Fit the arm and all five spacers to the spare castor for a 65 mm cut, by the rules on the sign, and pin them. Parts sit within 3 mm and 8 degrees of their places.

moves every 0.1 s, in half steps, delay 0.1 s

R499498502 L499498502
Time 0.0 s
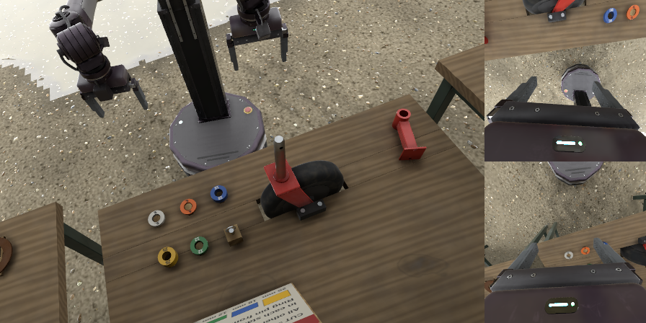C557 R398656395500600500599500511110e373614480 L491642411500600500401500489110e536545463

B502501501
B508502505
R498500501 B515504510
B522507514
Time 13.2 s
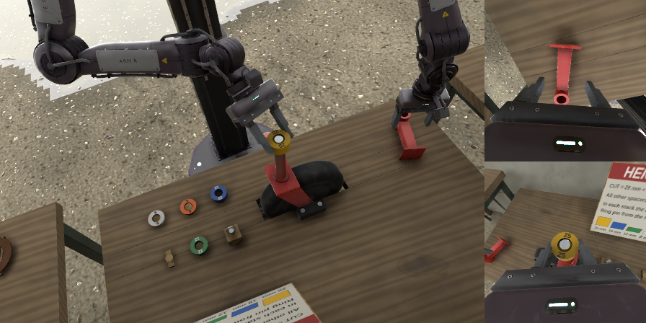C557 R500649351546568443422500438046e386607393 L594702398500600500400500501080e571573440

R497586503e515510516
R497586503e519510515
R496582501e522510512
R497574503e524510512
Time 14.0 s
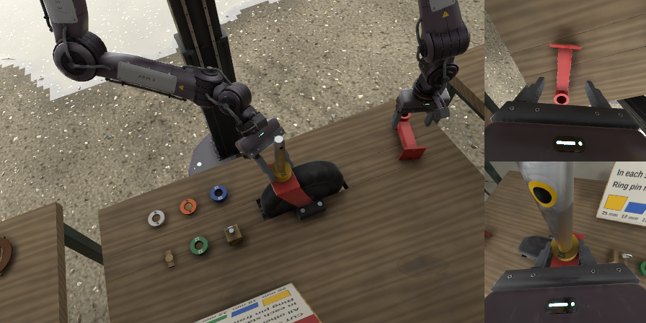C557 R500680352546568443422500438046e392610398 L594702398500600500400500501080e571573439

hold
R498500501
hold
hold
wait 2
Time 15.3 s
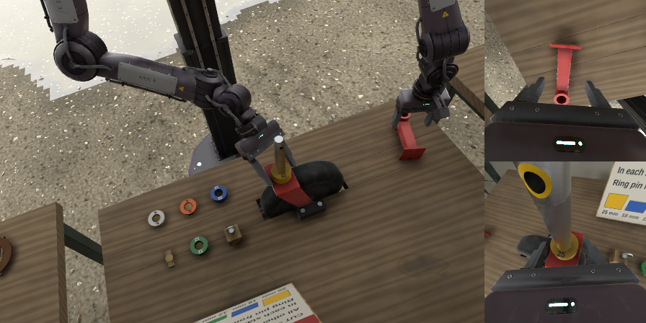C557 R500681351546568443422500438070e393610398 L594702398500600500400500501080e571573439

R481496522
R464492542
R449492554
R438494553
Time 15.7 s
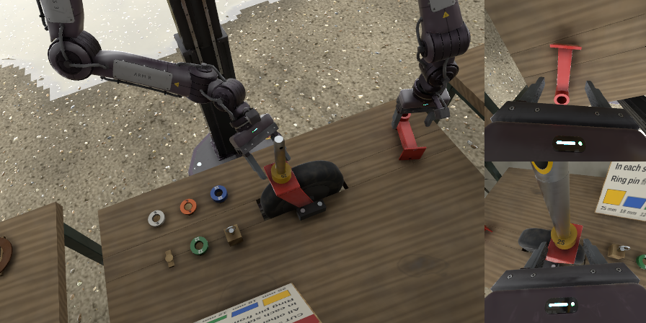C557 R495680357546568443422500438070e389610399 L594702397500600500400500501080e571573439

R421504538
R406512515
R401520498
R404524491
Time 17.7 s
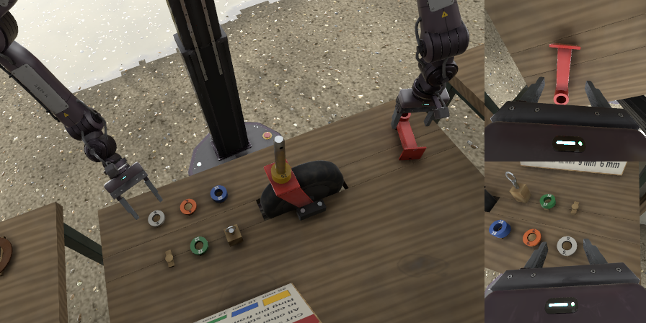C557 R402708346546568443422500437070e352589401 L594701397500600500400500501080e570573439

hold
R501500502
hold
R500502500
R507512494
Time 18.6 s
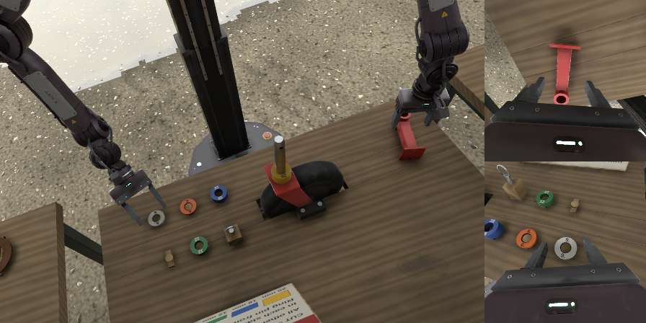C557 R405714343546568443422500437070e356594401 L594701397500600500400500501080e570573439

R501520498500500500470
R500514500
R500508500
R499504502
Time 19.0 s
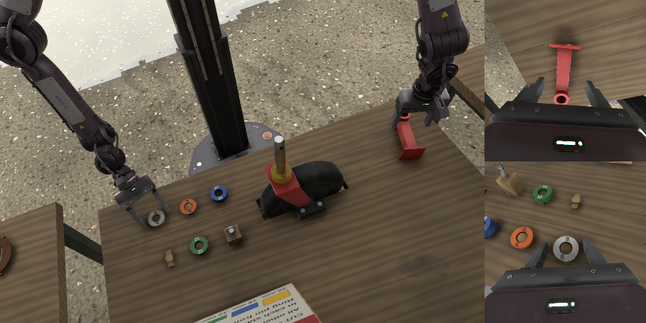C557 R406719342546568443422500437062e362599402 L594701397500600500400500501080e570573439

hold
R499500502
hold
R499500502500500500493
R499500502500500500504
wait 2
R501474502
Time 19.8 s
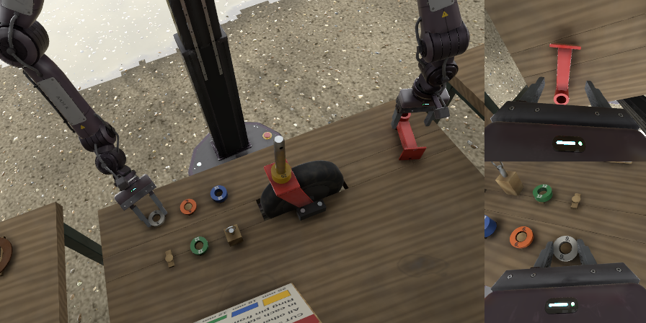C557 R406719342546568443422500437046e363599402 L594701398500600500400500501080e570573439

R502448501
R511432501
R524428503
R545426506
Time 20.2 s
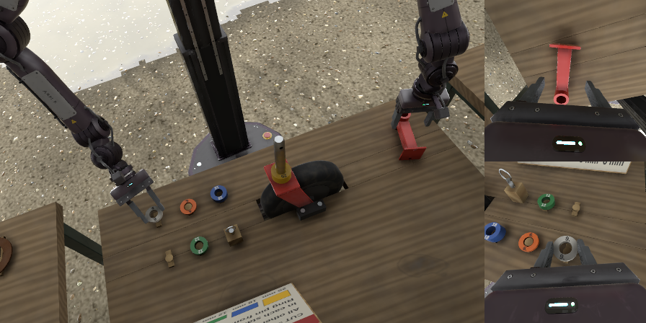C557 R407710342546569443422500438046e354592400 L594701397500600500400500501080e570573439

R562426507
R573426508
R576428509
R574430510
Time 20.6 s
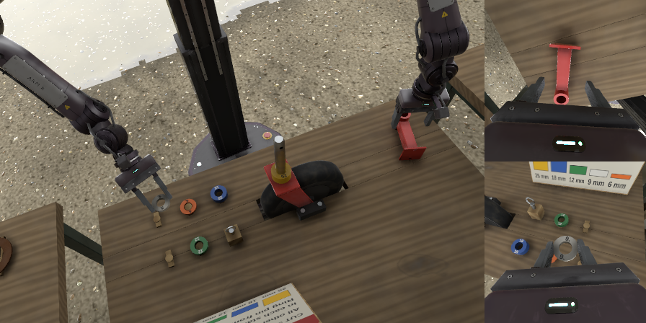C557 R421692344546568443422500438046e348582397 L594701397500600500400500501080e570573439

R574430510
R574428510
R574428510
R574430510
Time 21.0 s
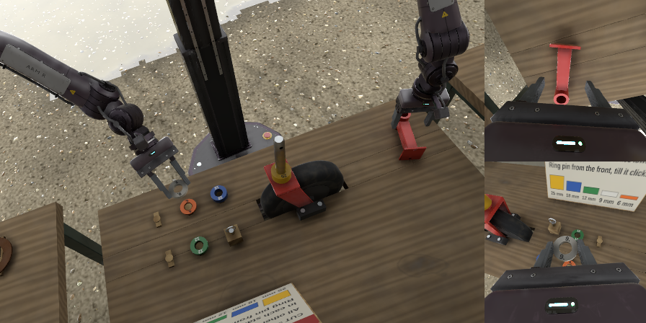C557 R438676345546568443422500438046e347580395 L594701397500600500400500501080e570573439

R576430509
R576430509
R574430512
R574430510
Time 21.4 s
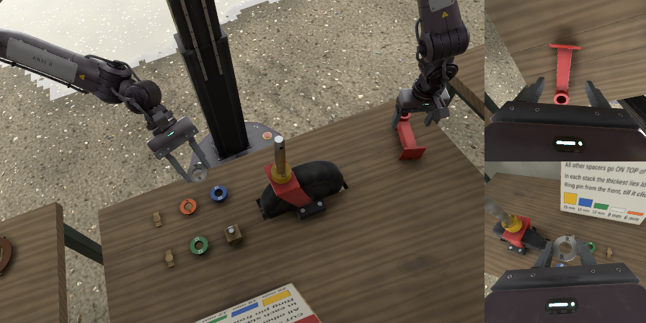C557 R452663347546568443422500437046e350582393 L594701397500600500400500501080e570573439

R574430510
R574432512
R576432511
R578436511
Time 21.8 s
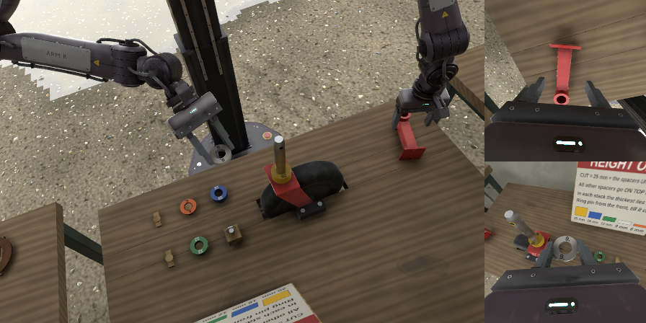C557 R469648349546568443422500437046e357588390 L594701397500600500400500501080e571573439

R582446511
R586462510
R586482510
R571504508
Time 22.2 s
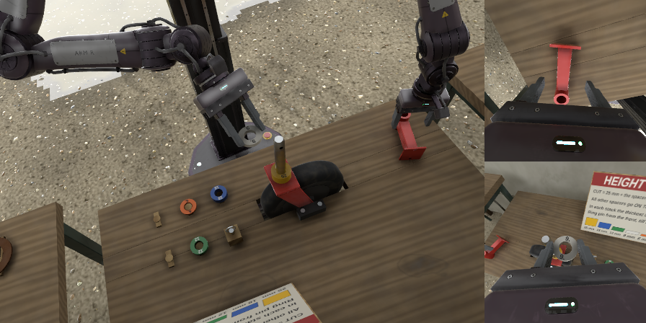C557 R488636350546568443422500438046e372597385 L594701398500600500400500501080e571573439

R550520506e556518492
R522516504e529512500
Re511506503
hold
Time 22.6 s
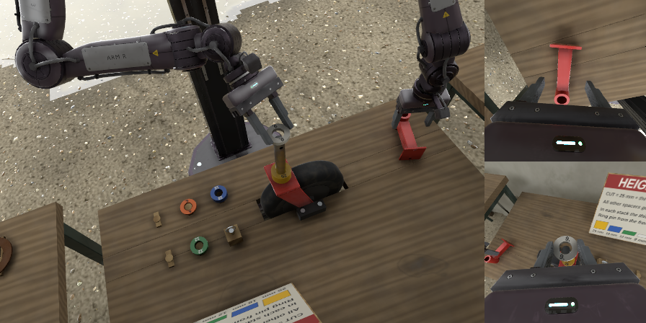C557 R500639351546568443422500438046e385600382 L594702397500600500400500501080e571573440

hold
R498510501
R498522501
R499528502
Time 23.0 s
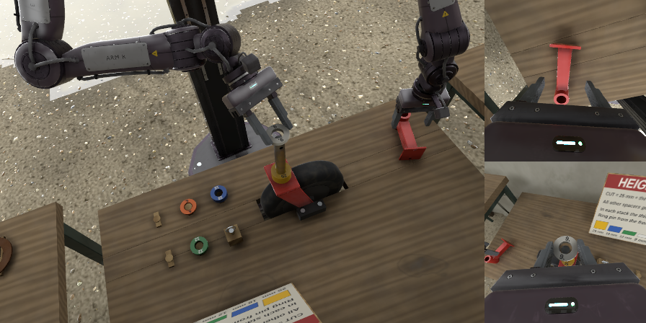C557 R500640351546568443422500438046e384600383 L594701398500600500400500501080e571573440

R499532502
R497548503
R497568503e512510511
R496578501e517514516
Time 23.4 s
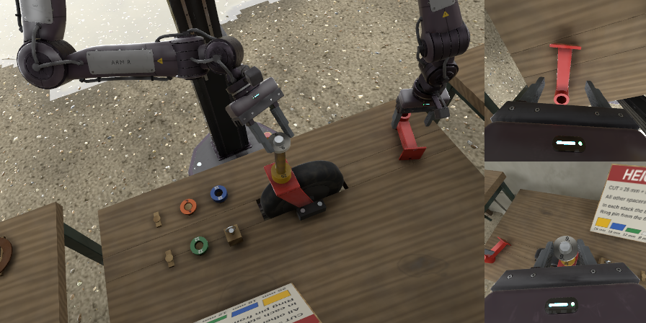C557 R500648351546568443422500437046e385601383 L594702398500600500400500501080e571573440

R496582501e519514515
R497578503e520514513
R497570503e520514513
R497548503
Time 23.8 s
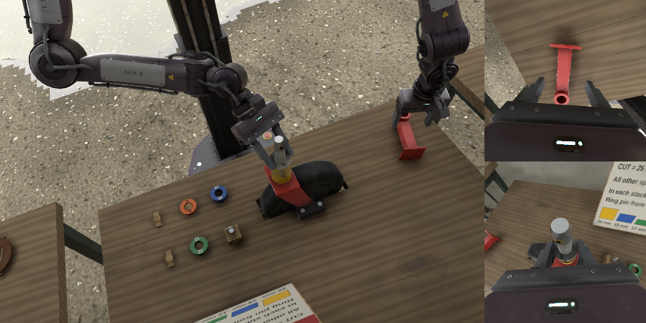C557 R500666351546568443422500438046e389604386 L594702398500600500400500501080e571573439

R496528501500500500524
R496516501
R498510501
hold
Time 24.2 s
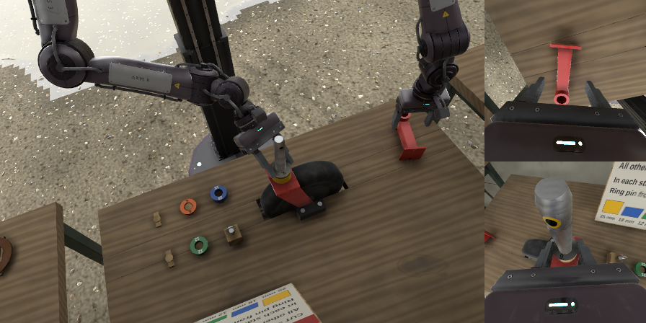C557 R500674351546568443422500438046e391605387 L594702398500600500400500501080e571573440

hold
R496498501
hold
hold
hold
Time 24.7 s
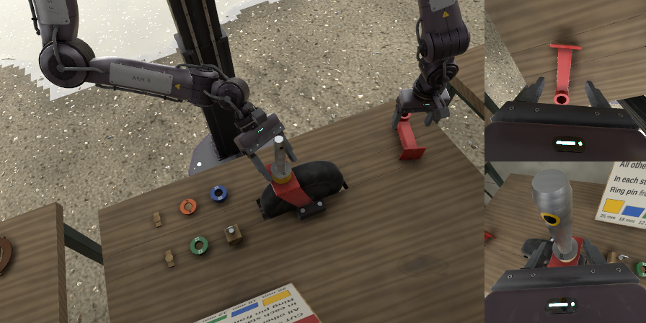C557 R500675351546568443422500438070e391605387 L594702398500600500400500501080e571573440

R481496522
R464494542
R446498551
R434506546
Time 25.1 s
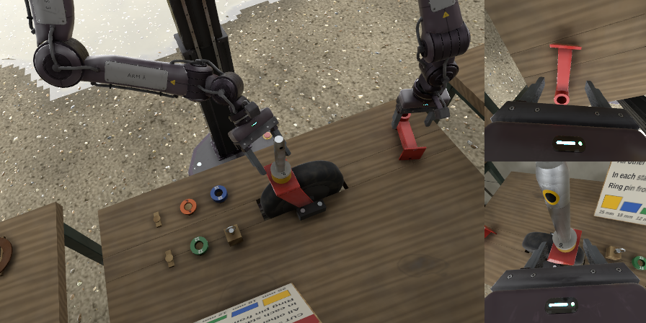C557 R495674357546568443422500438070e388605388 L594702397500600500400500501080e571573440

R422520527
R414536506
R413544494
R412546490
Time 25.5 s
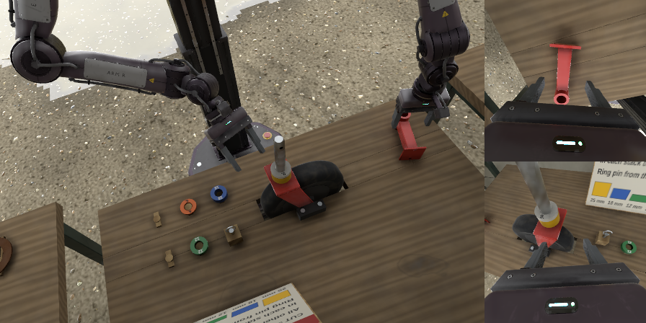C557 R478680362546568443422500438070e377602390 L594701398500600500400500501080e571573439

R411546488
R412546490
R411546488
R411544488
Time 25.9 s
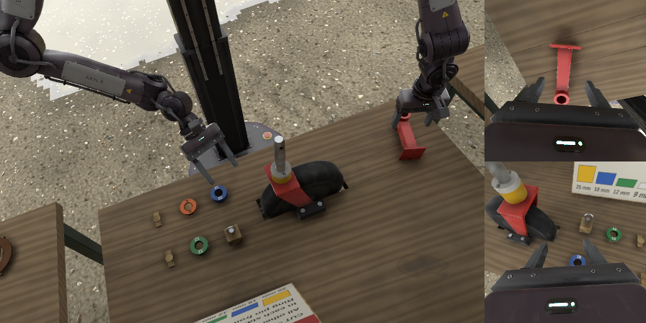C557 R459690359546568443422500438070e367597391 L594702398500600500400500501080e571573439

R411546488
R413546488
R413546488
R415544487
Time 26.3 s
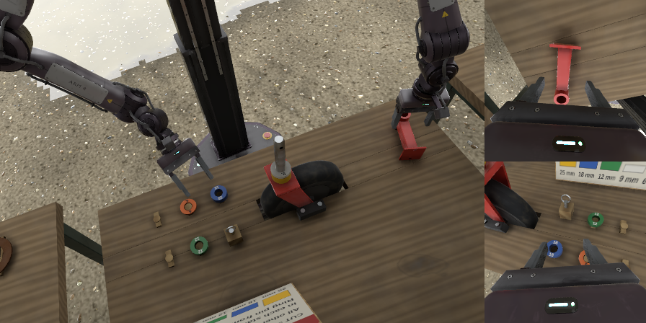C557 R437702356546568443422501438070e360594394 L594701398500600500400500501080e571573439

R428538490
R448528492
R472514496
hold
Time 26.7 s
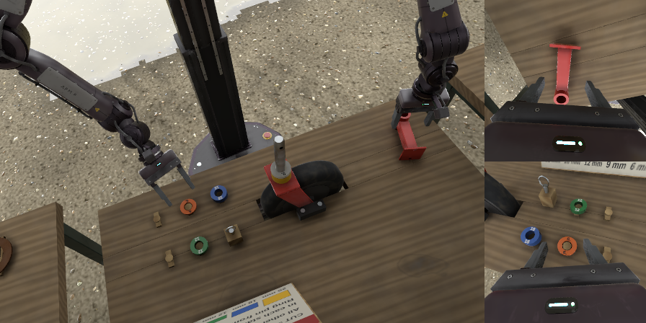C557 R425708354546568443422501437070e359594395 L594701397500600500400500501080e571573439

hold
hold
hold
hold
R500500500
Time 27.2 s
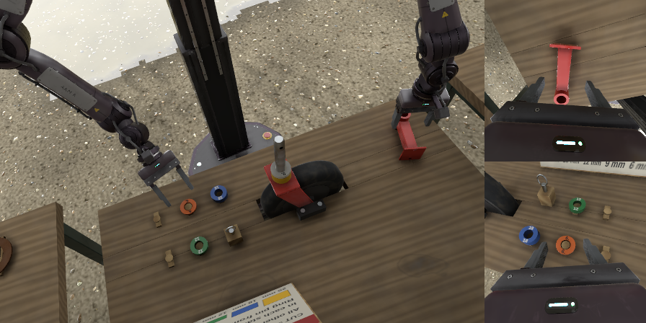C557 R425708354546568443422500438070e359594395 L594701397500600500400500501080e571573439

hold
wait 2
R507512496
R513526488
R514534485
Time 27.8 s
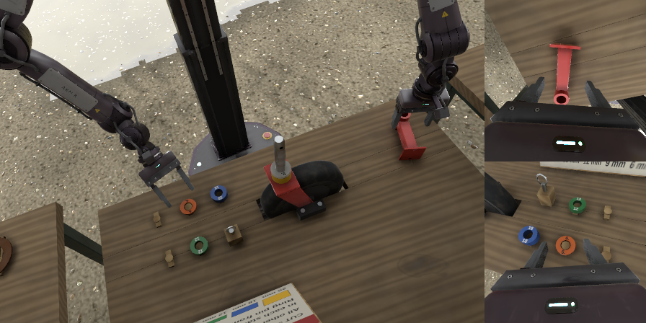C557 R427710353546568443422500438070e362596395 L594701398500600500400500501080e571573439

R513534486
R508528491
R501520498500500500470
R498514501
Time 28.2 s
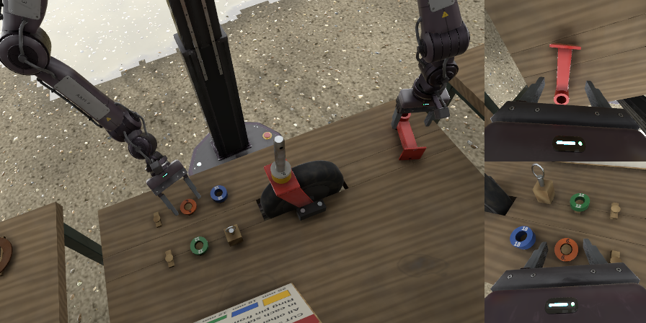C557 R429717350546568443422500438070e368600396 L594702397500600500400500501080e571573439

R501508502
hold
R498500501
R498500501
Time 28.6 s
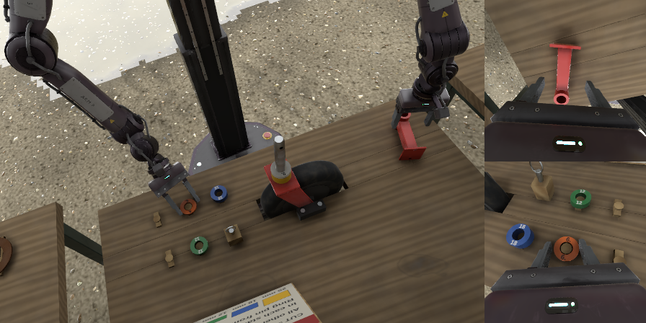C557 R429719350546568443422500437046e370602397 L594701398500600500400500501080e571573439

hold
hold
hold
R499472502
R501444502
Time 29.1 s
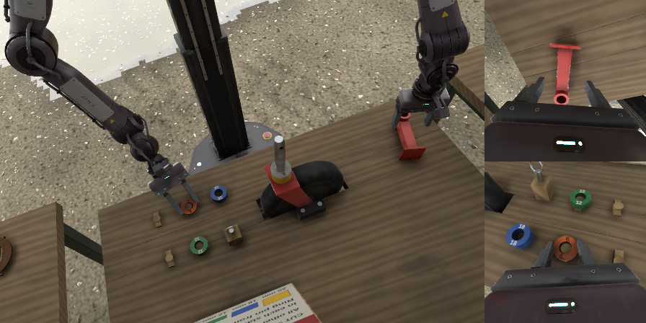C557 R429717350546568443422500438045e368600396 L594702398500600500400500501080e571573439

R510428499
R521422502
R538416503
R552412501
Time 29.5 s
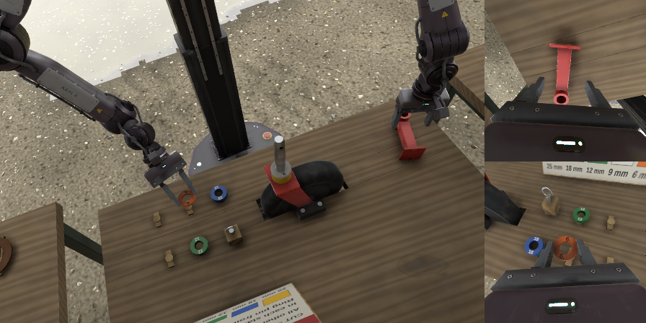C557 R432702351545569443422500438045e360593393 L594701397500600500400500501080e571573439

R561410501
R563410502
R563410502e498482480
R561414503e504486478
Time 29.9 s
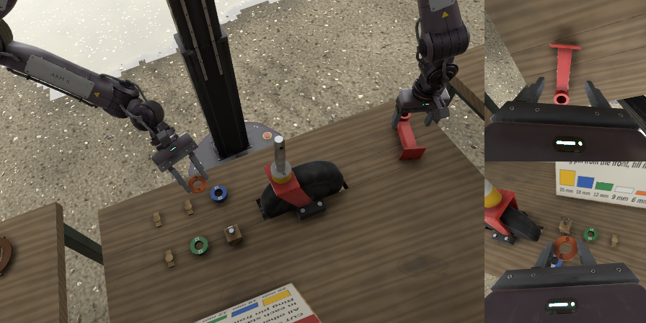C557 R448680351546569443422500438045e355585388 L594702398500600500400500501080e571573439

R561414503
R563414502
R566414504
R566414504
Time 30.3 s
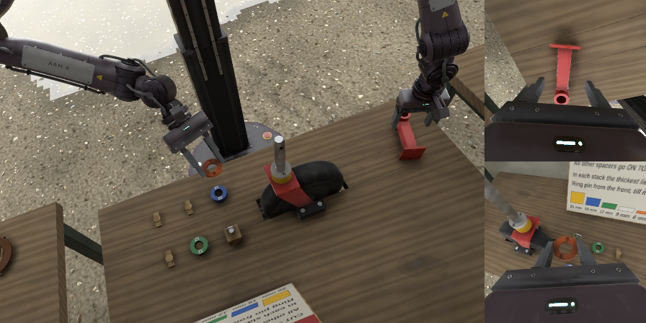C557 R460664351546569443422500438045e356584386 L594701397500600500400500501080e571573439

R566416504
R568418505
R572422504
R576428505
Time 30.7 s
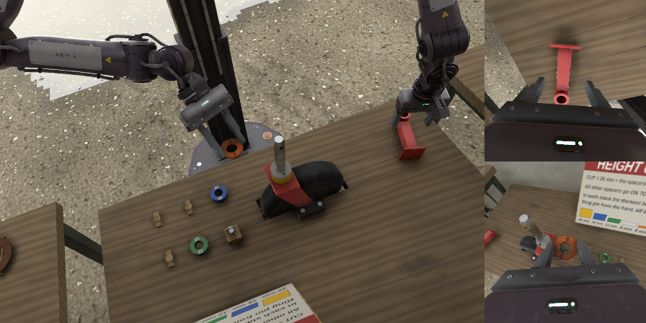C557 R476645351546568443422500438045e362586382 L594701397500600500400500501080e571573439

R585446504
R588470503
R576498503
R554518501
